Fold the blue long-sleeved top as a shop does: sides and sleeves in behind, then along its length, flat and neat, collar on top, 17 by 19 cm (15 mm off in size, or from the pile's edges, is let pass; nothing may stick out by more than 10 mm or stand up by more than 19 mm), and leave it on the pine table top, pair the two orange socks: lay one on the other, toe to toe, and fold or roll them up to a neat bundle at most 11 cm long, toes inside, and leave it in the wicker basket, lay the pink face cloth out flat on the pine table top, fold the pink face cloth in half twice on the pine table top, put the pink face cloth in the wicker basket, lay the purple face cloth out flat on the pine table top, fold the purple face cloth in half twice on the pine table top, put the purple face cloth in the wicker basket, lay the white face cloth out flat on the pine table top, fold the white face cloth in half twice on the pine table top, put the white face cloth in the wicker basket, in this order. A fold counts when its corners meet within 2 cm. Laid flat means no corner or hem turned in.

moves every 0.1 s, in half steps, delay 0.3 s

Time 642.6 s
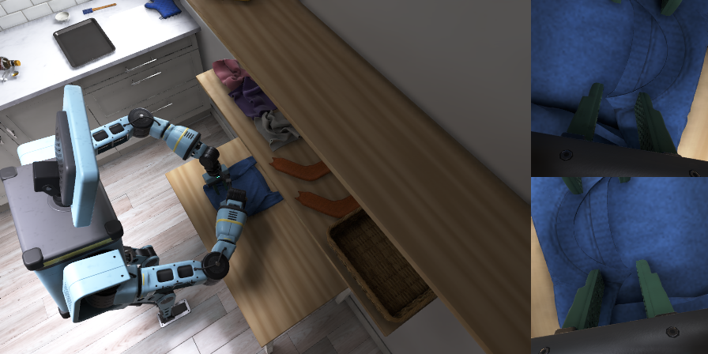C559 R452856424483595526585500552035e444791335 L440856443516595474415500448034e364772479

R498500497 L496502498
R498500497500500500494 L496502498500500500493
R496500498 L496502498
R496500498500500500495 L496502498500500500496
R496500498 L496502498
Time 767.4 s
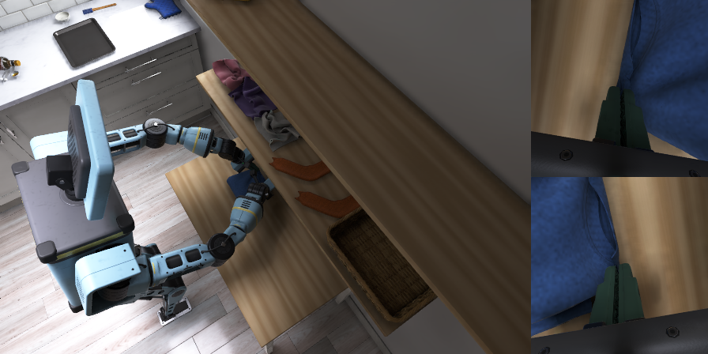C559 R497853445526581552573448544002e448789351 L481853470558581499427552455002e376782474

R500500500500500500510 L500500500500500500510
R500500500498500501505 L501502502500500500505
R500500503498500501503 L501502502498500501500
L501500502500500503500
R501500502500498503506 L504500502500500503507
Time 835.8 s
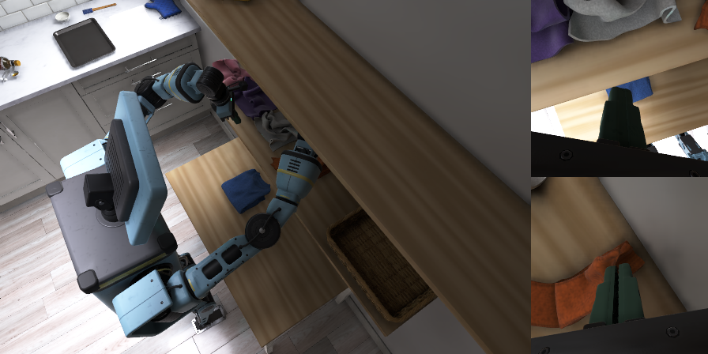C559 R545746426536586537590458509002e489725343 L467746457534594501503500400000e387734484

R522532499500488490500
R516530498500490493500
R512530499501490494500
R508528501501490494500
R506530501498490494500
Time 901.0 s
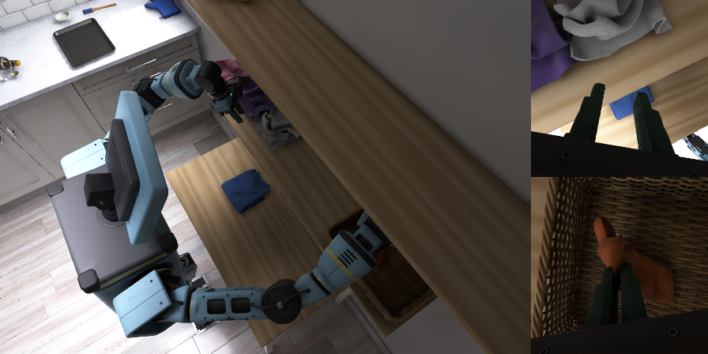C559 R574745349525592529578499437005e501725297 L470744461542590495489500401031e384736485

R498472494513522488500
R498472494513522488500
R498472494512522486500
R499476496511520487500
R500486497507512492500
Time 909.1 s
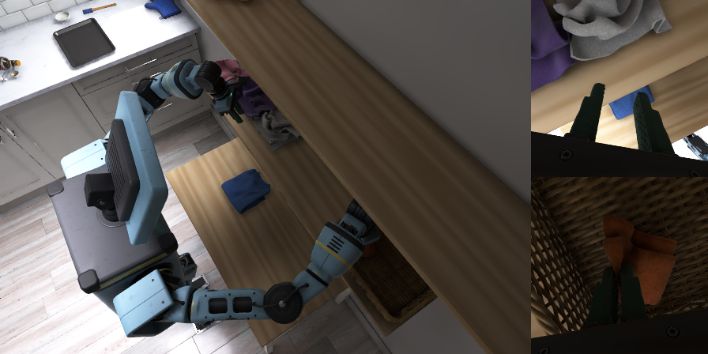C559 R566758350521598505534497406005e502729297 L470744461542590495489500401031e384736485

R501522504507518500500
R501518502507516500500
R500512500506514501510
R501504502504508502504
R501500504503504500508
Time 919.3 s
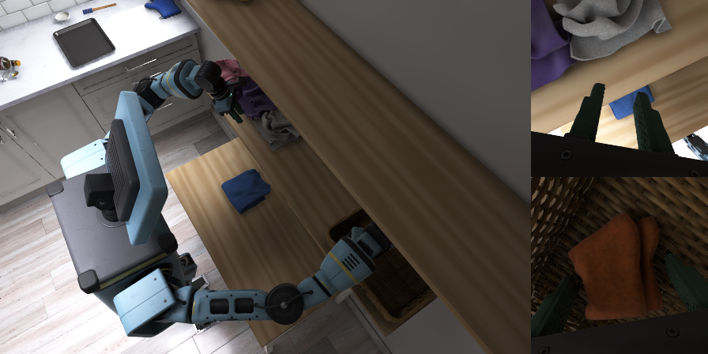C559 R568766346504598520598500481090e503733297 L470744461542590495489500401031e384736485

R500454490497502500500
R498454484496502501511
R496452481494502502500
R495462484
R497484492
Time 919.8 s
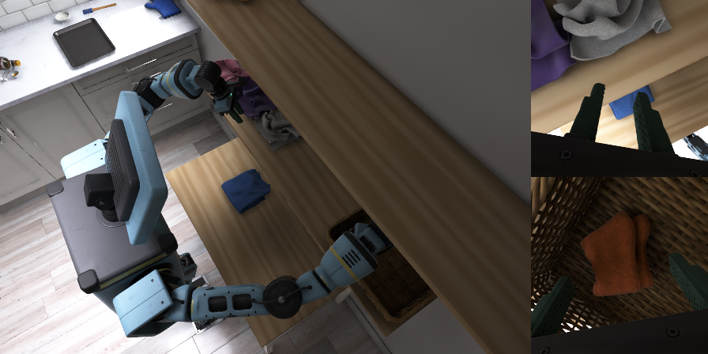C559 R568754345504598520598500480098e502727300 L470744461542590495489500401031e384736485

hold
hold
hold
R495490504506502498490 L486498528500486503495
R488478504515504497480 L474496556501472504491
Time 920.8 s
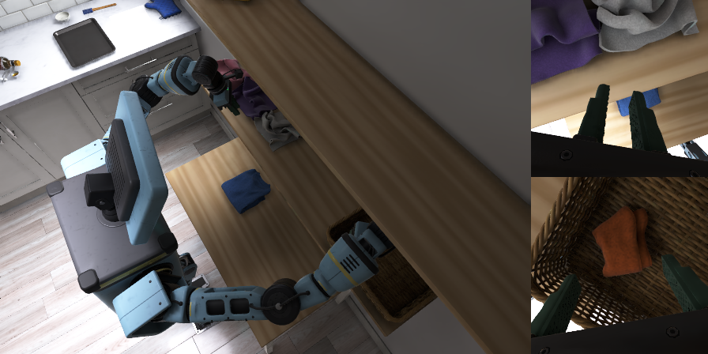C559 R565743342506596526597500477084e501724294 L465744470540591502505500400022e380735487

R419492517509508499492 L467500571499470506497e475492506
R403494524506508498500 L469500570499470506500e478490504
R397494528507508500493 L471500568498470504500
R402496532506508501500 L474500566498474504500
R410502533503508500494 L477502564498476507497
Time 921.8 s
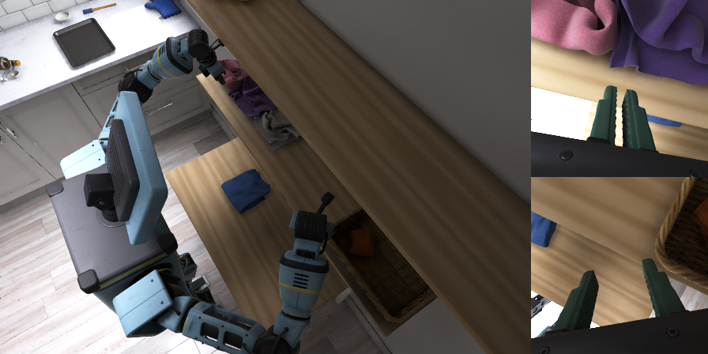C559 R526740353516591538593499463047e496730270 L450744506525595516555499416008e371732489

R420522543495508504494 L489502550500486503503
R421526545495508504500 L489500550498484504503
R429526542497506502500 L490500544498486504496
R456516527 L496500525498492501500
R486504508498500501500 L499500508
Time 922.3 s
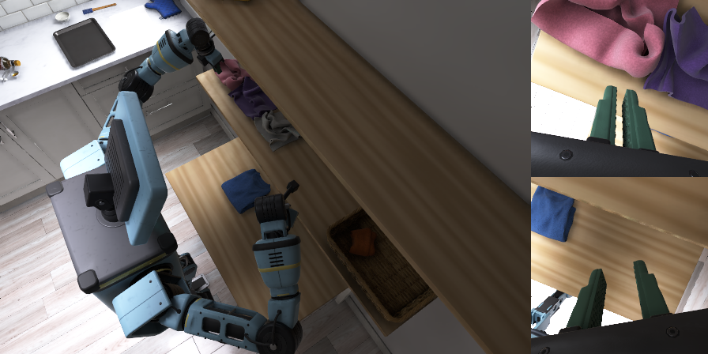C559 R501745364516593532590500455030e498727277 L445744522519597517568500426011e373731488

hold
R502500499
hold
hold
hold
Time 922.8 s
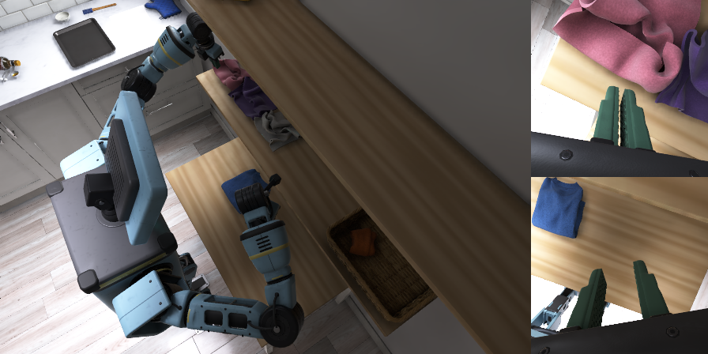C559 R491748370516594530588500453030e500726285 L444744528517597517572500431004e376729487

hold
L495508521505504496511
L490518544507508492523
L487522554507512492500
L488520551507512492514
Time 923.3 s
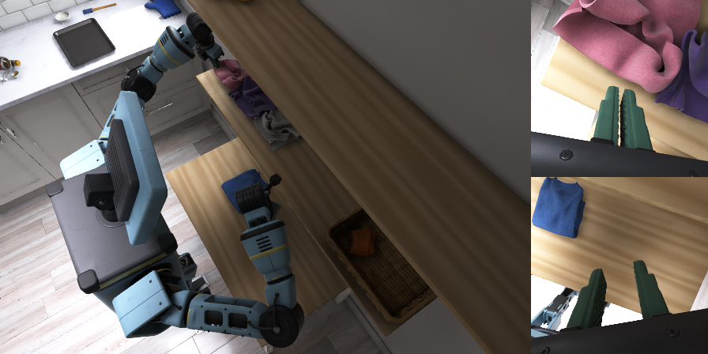C559 R491748370516594530588500453030e500726285 L444744529517597518572500431004e376729487

L489518550509512491500
L489518550509512491512
L489518550507510490500e485504503
L490516547506510491500e490502503
L491508529504506495500
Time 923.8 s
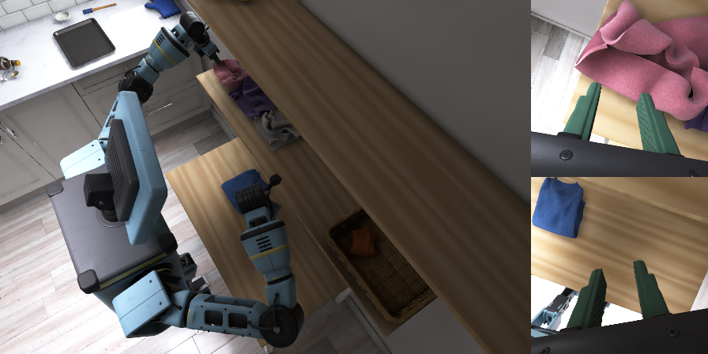C559 R491748370516594530588500453030e500726285 L441750543527594522564500423045e371732488

L499506508
hold
hold
L501514509500500500497
L506526518500500500494
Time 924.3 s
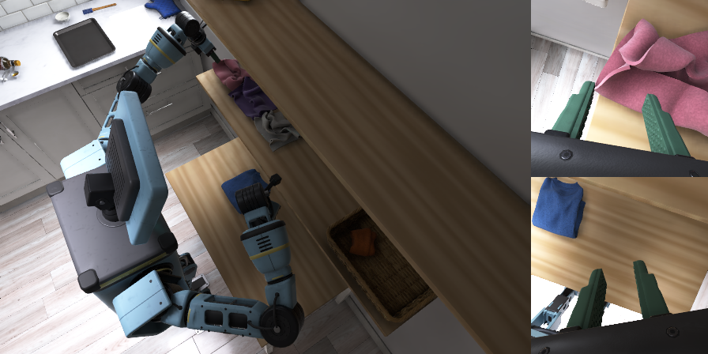C559 R491748370516594530588500453030e500726285 L439752551533591524560499420050e369733489

L507532520
L509530516
L509530513
L510530510
L510532507
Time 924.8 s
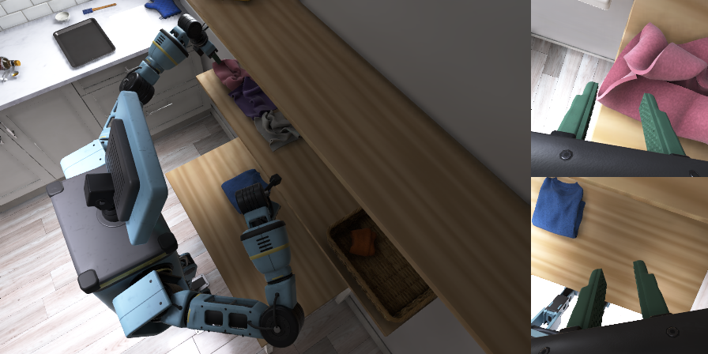C559 R491748370516594530588500453030e500726285 L440758554533591524560499420044e372734489

L510530507502500499497
L508520504
L501506502500500500500
hold
hold
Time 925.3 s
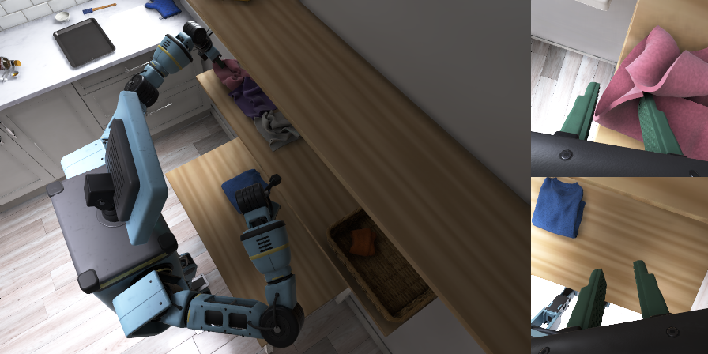C559 R491748370516594530588500453030e500726285 L443766557533591524560500420041e375737488

hold
hold
L502500499500500500492
L502500499500500500484
L502500496
L502500496500500500492
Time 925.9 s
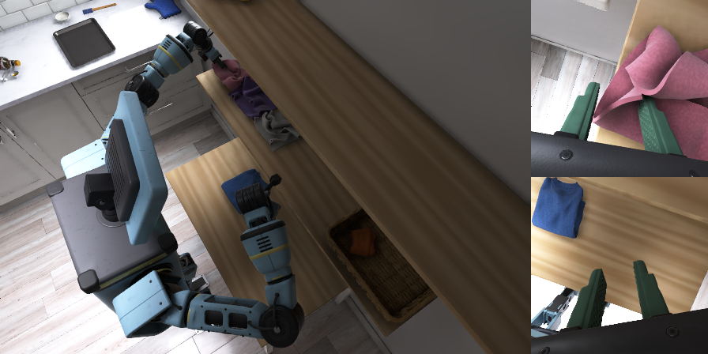C559 R491748370516594530588500453030e500726285 L443766557533591524560500420041e375738488

hold
L502500499500500500491
L503498498
L502498496500500500495
L502500496
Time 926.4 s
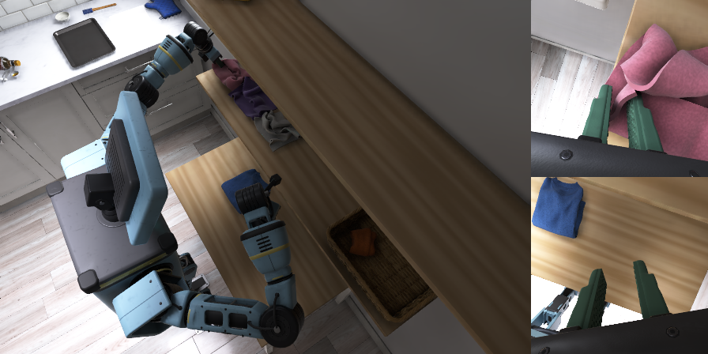C559 R491748370516594530588500453030e500726285 L443766556533591524560500420011e375738488

hold
L502500499
hold
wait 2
L494472499
L488446497
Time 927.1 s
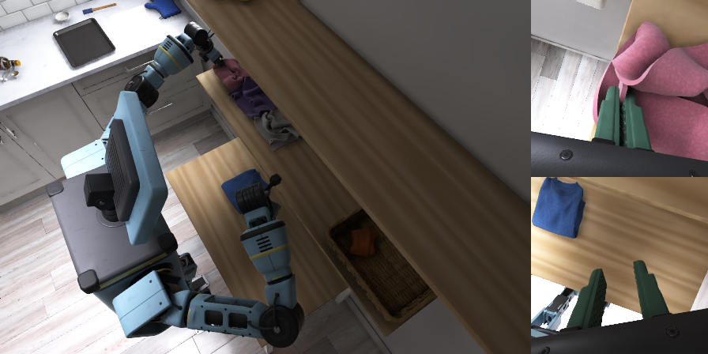C559 R491748370516594530588500453030e500726285 L444766555533591524560500420003e375738488

L482440493
L479446491
L476446490500502500500
L472448488502502499500
L467452485502502499500e459484505
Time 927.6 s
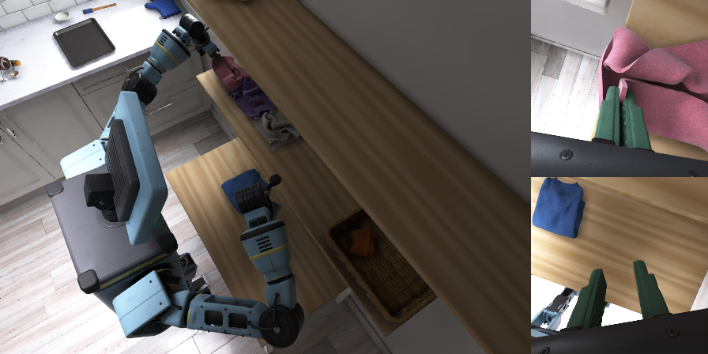C559 R491748370516594530588500453030e500726285 L442757555533591524560500420003e374734488

Re498494497 L461454481500504497500
L460456479500504497500
L459460478
L458466476500502500500
L458468473498504501500
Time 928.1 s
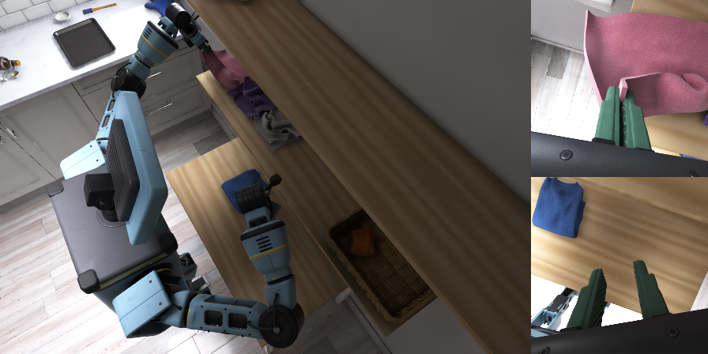C559 R491748370516594530588500453030e500725284 L432742550535590525558500418003e365730489

L458470469497504502500
L458472466496504505500
L457474465496504505500
L456476460495504504500
L455480459495504504500
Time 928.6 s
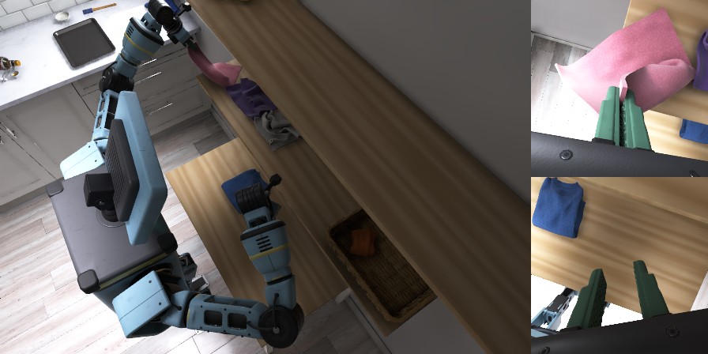C559 R491748370516594530588500453030e500725284 L420732543535591524556500417003e355729490

L458484459498504504500
L474492474
L493498490498502501500
hold
hold
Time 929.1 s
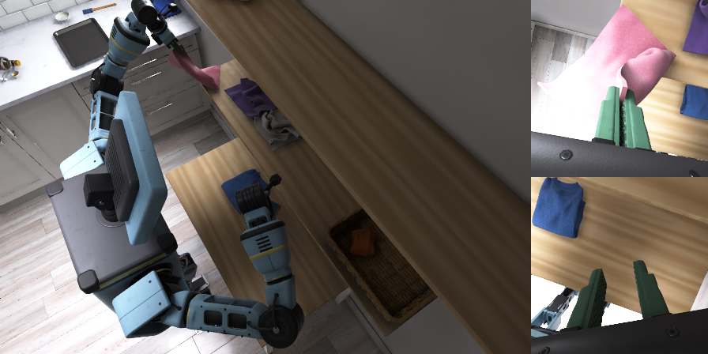C559 R491748370516594530588500453030e500725284 L409727532532592521553501415003e345730489

hold
hold
L498498501
L498498501
hold
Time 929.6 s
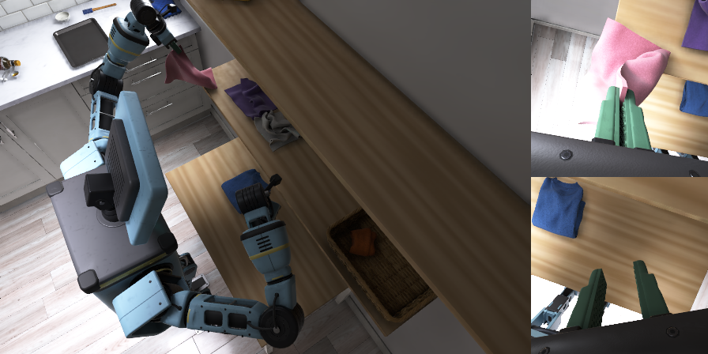C559 R491748370516594530588500453030e500725284 L409727531532593520552500415003e345730489

hold
hold
hold
hold
hold
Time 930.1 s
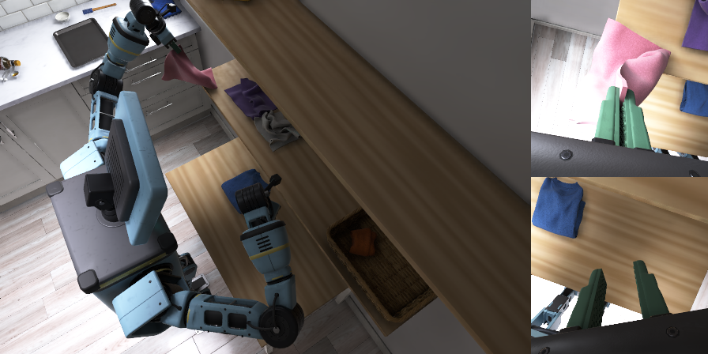C559 R491748370516594530588500453030e500725284 L408726532532593520552500415003e345729489

hold
hold
hold
hold
hold
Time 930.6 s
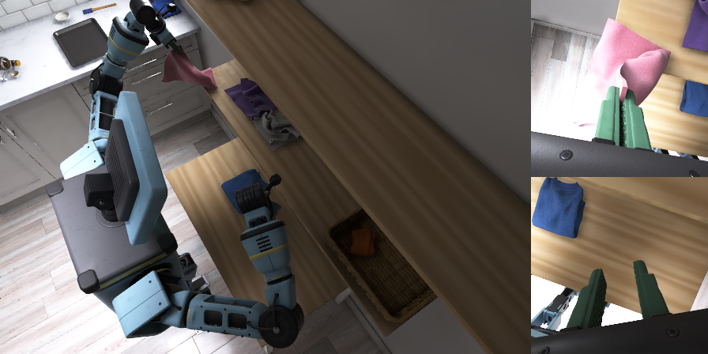C559 R491748370516594530588500453030e500725284 L408726532532593520552500415003e345729489

hold
hold
hold
hold
hold
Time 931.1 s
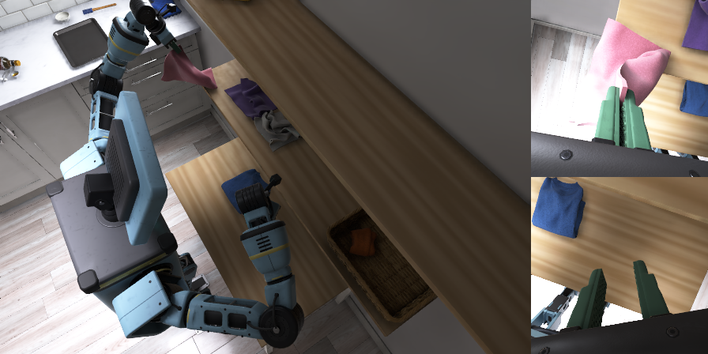C559 R491748370516594530588500453030e500725284 L408726532532593520552500415003e345729489

hold
hold
hold
hold
hold
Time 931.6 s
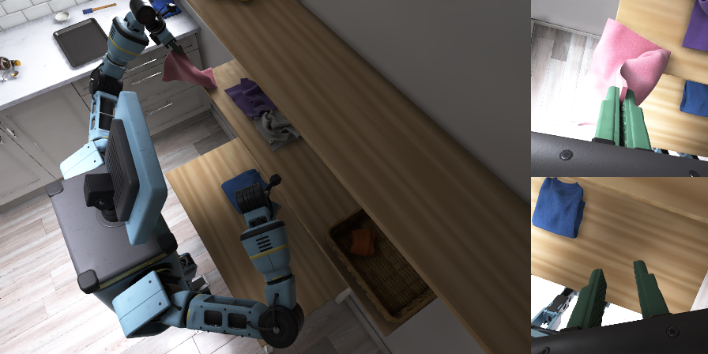C559 R491748370516594530588500453030e500725284 L408726532532593520552500415003e345729489

hold
R501506484504492499500 L473502470500508497500
R502512469508484497500 L446504440502514493500
R502512462509482496500 L440504428503516490500
R503512463509482496500 L453506428503516490500
R510516466509482496500 L473512433501518492500
R512516466510482497500 L492516434501520492500
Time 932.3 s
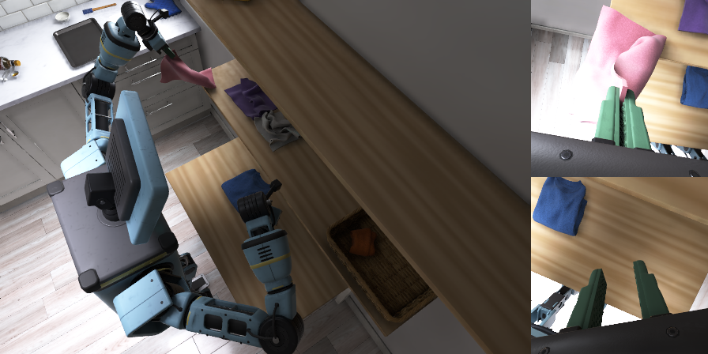C559 R491750366515593535592500460030e499728279 L401727524536591520547500412003e336733488

R512516466509484499500 L504518430503520490500
R510514466509484499500 L509520424502520489500
R510514466512486499500 L515524419500520490500
R512516466512486499500 L525528415500522490500
R512514466510484497500 L532528412502522489500
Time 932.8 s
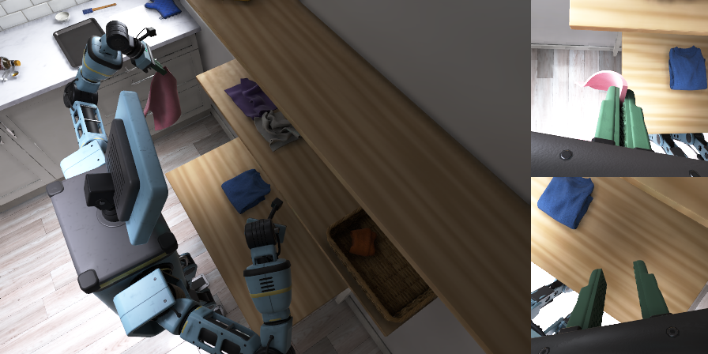C559 R494754356511589545597500476030e494735262 L397731505547587516532500405003e319738483

R514514468510484497500 L535528412502520489500
R512514469510484497500 L538528416502520489500
R512512469510486500500 L539526422499522488500
R512512472510488500500 L542522425499520491500
R510512473507488500500 L544520428500516493500
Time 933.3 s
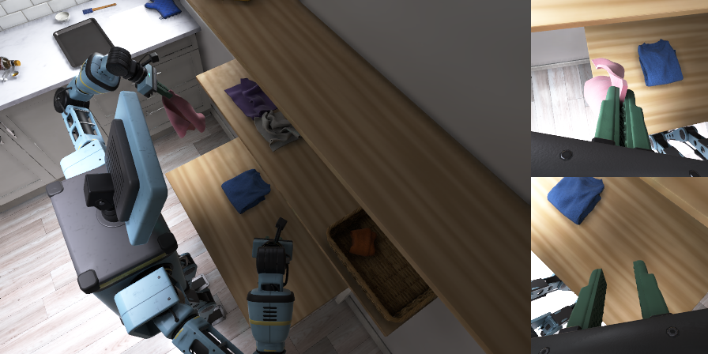C559 R497758347505583555600500491030e484740247 L405738482558581509514500401003e311739479

R508512474506488501500 L545520430500514493500
R508510474506488501500 L547518431498514494500
R508510474507488500500 L548516433499514496500
R508510474508488501500 L549518435501514494500e554490523
R510510476507488502500 L550518433500514493500
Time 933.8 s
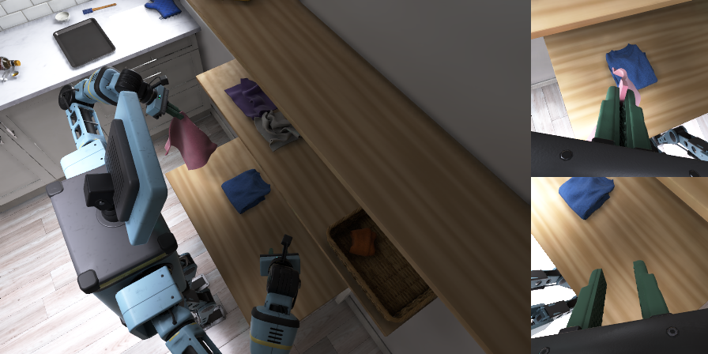C559 R500762339498579562600501503030e475742238 L417744461564577499499500400003e315739481

R508510477506488501500 L553514434498514494500
R508510477507488500500 L557516436498514494500
R509508479507488500500 L558516438500512493500
R507508480506488501500 L561514438501512494500
R506508481506490501500 L560512444499512496500e586494506
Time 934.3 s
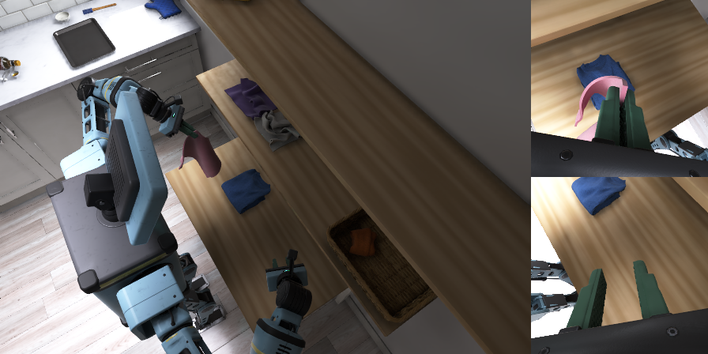C559 R502764332489574566599501515030e469742233 L431749443567574490486500401003e332737488

R505504489504494502500 L538506467498508497500
L510500490
R498500501500500500500
hold
L500500500
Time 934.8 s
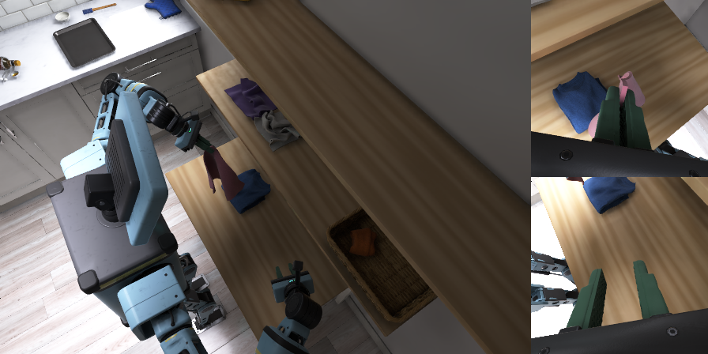C559 R504766328483571569597501524030e466742231 L445752430569571484477500403003e353736491

hold
hold
hold
hold
hold
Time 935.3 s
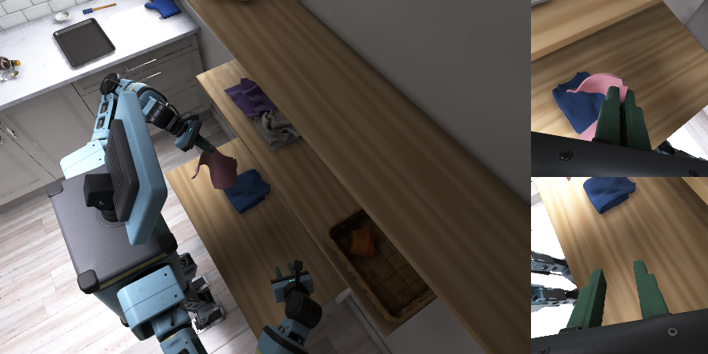C559 R504766328483571569597501524030e467742231 L444752430569571483477500403003e353736491

hold
hold
hold
hold
hold
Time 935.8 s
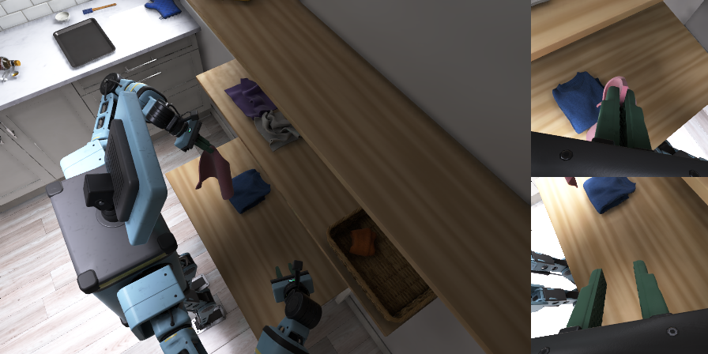C559 R504766328483571569597500524030e467742231 L444752430569571483477500403003e353736491

hold
hold
hold
hold
hold
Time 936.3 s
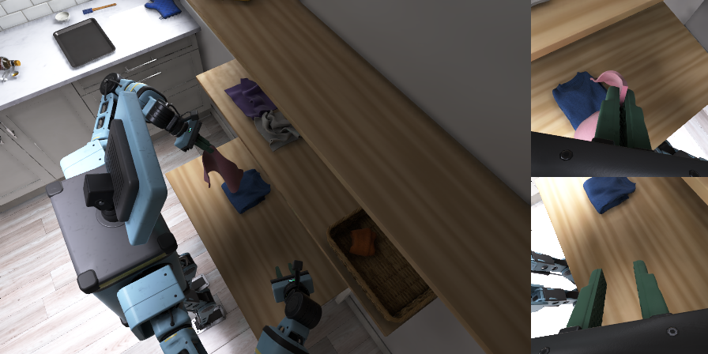C559 R504766328483571569597500524030e467742231 L444752430569571483477500403003e353736491

hold
hold
hold
hold
hold
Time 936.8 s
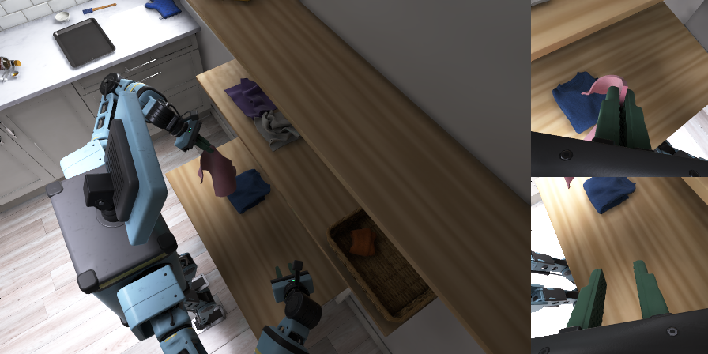C559 R504766328483571569597500524030e467742231 L444752430569571483477500403003e353736491

hold
hold
hold
hold
hold
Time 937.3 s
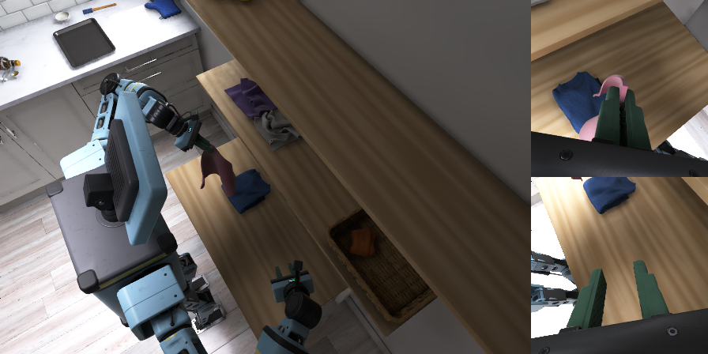C559 R504766328483571569597500524030e467742231 L444752430569571483477500403003e353736491

hold
hold
hold
hold
hold
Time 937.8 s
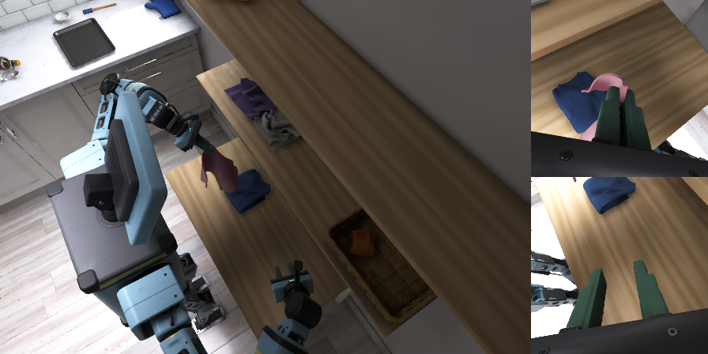C559 R504766328483571569597500524030e467742231 L444752430569571483477500403003e353736491

hold
hold
hold
hold
hold
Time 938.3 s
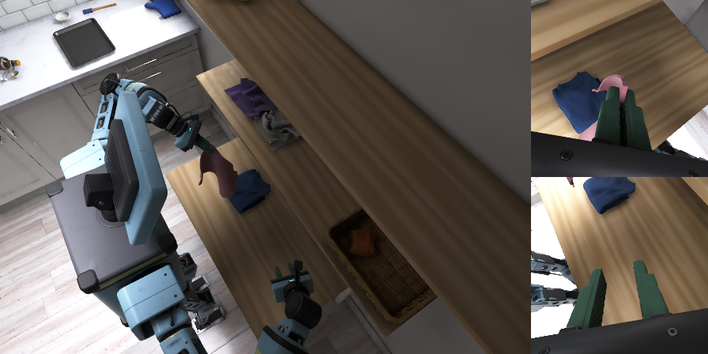C559 R504766328483571569597500524030e467742231 L444752430569571483477500403003e353736491

hold
hold
hold
hold
hold
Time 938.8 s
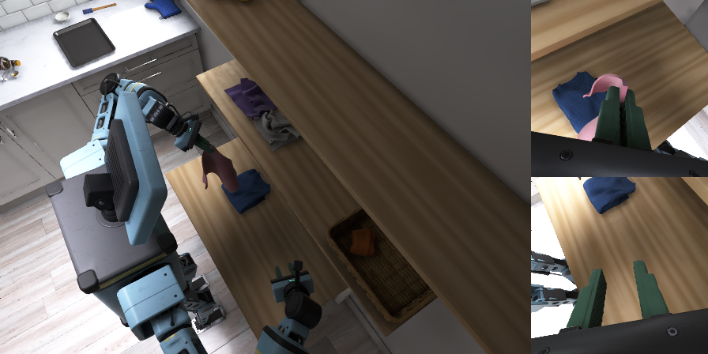C559 R504766328483571569597500524030e467742231 L444752430569571483477500403003e353736491

hold
hold
hold
hold
hold
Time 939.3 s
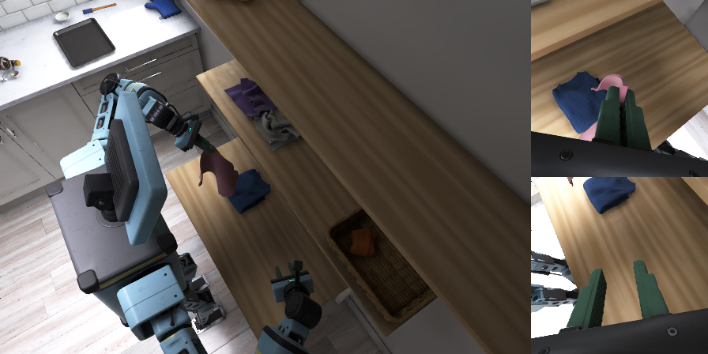C559 R504766328483571569597500524030e467742231 L444752430569571483477500403003e353736491

R491518509504494502505 L508504484502514499500
R484538519507490502509 L514506468500526497500
R482546523510488503500 L517508463499530498500
R484542522510488503504 L517508463497530500500
R484542522510488503500 L515508462499530498500
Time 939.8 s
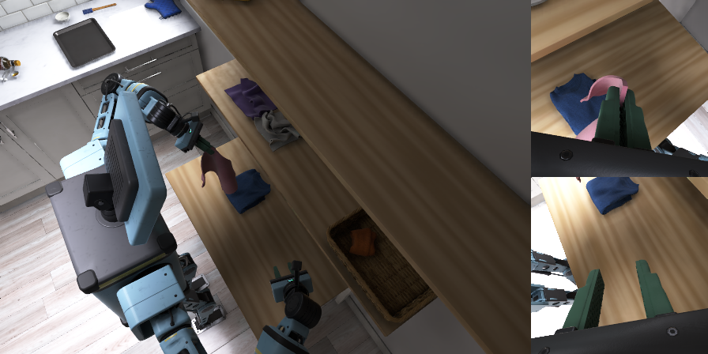C559 R502769330480569570596501526039e467742231 L445753428568570479470500405003e354736491

R484542522510490503504 L513508463499528498500
R481544521509490506500 L515508462499530498500
R481544521508488504505 L516510464499530498500
R484544522510488503500 L516508464498530497500
R485544521510490503504 L513508463497530500500
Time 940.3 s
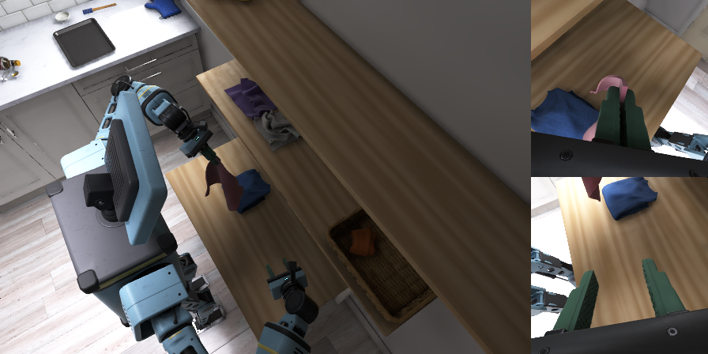C559 R498781336471562573593501537047e469744233 L449755418560569460445500416003e362739491

R483542520508490504500 L513508463497530500500
R483542520508488504504 L514508465499528498500e539508492
R483544520510488503500 L514508465499528498500
R484540519510490503500 L511508467499528498500
R491524511e512508513 L506504481499518498500
